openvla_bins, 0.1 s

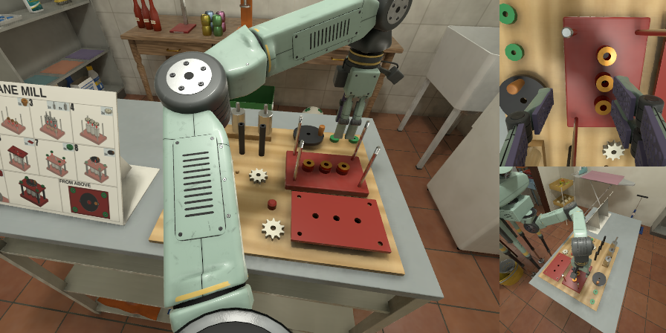R 230 -106 583, 0 71 70, -13 70 -70, 60. Base. Head -10 45. Camera 494, 0 -71 -70

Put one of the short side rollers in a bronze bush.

117 118 138 128 128 128 128 128 128 128 128 128
